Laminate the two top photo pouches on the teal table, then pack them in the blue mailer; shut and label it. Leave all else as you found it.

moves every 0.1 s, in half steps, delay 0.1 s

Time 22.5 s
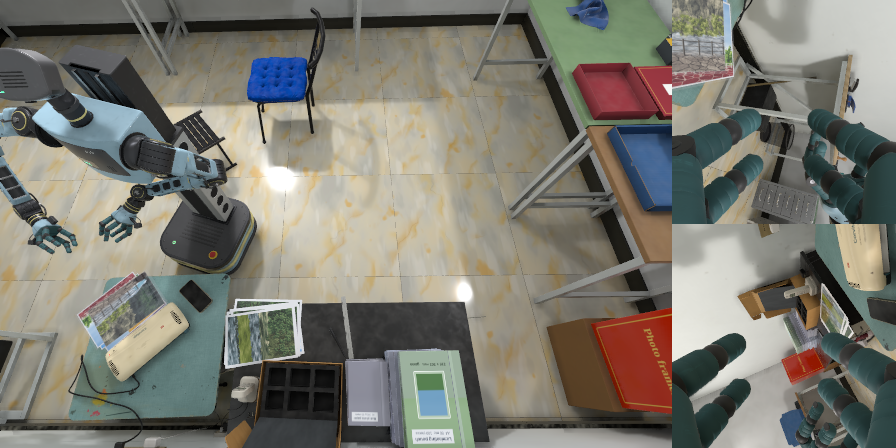C565 R235781358573519435510592538050t519467631i519533631m481533631r481467631e181713442 L270791374439534429478406474030t519523631i519477631m481477631r481523631e377760428

R503562501e499558496 L503562501e499556498
R503560501e501558497 L503560501e499556498
R503552501e500554500 L503554501e500554500
R503552501e500554500 L501554502e500554500
R501552502e500554500 L501554502e500554500
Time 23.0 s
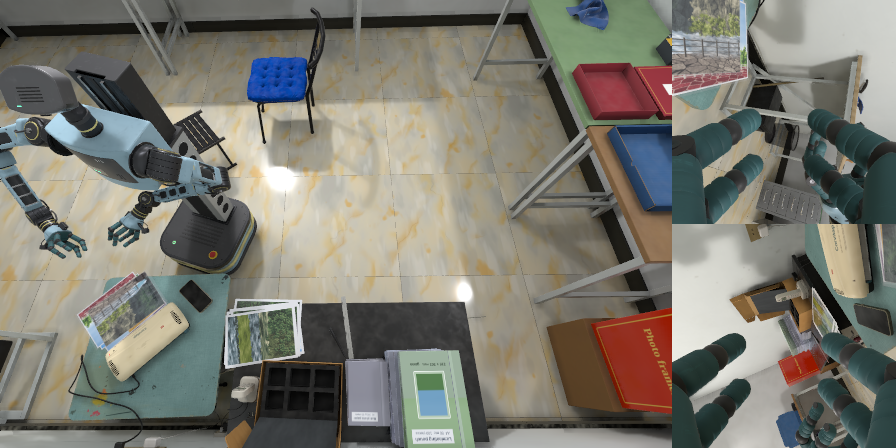C565 R235794358573519435510592538050t519467631i519533631m481533631r481467631e182725441 L270804374439534429478406474030t519523631i519477631m481477631r481523631e377772428

R501552502e500554500 L501552502e500554500
R501554502e500554500 L502554499e500554500
R503552501e500554500 L502552499e500554500
R503552501e500554500 L502552499e498554501
R502554499e500554500 L501552502e500554500
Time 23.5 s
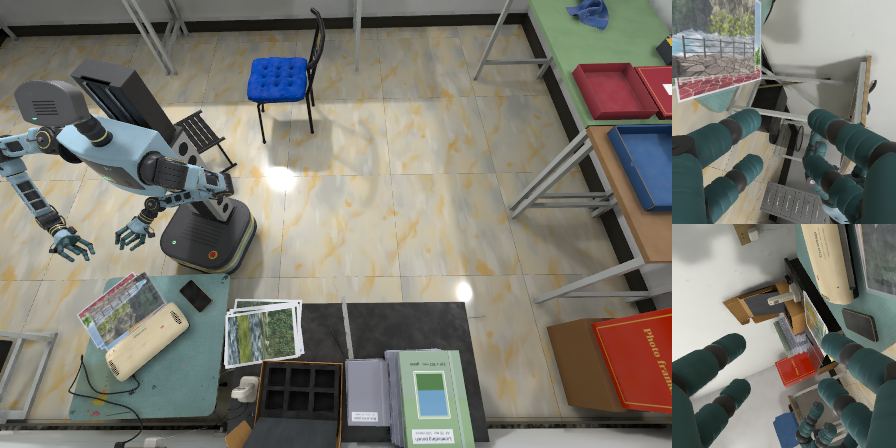C565 R235805358573519435510592538050t519467631i519533631m481533631r481467631e182736441 L270815374439534429478406474030t519523631i519477631m481477631r481523631e377783428

R500552500e500554500 L501552502e500554500
R500550500e499552503 L501552502e500554500
R501552502e500554500 L502554499e500554500
R503552501e500552500 L502552499e498554501
R503554501e500554500 L503554501e498554501
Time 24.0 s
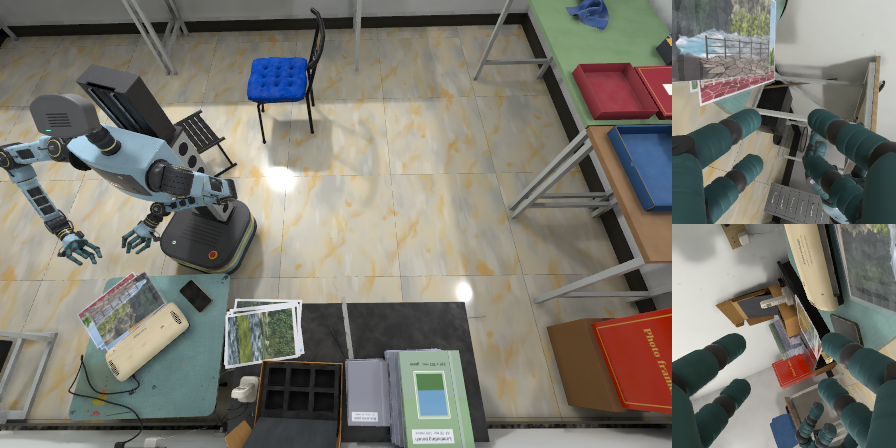C565 R235816358573519435510592538050t519467631i519533631m481533631r481467631e182747441 L270826374439534429478406474030t519523631i519477631m481477631r481523631e377794428

R502554499e500554500 L501554502e500554500
R500554500e500554500 L501554502e500554500
R501552502e500554500 L500552500e500554500
R501550502e499552503 L500550500e498554501
R503550501e499552503 L502550499e500554500
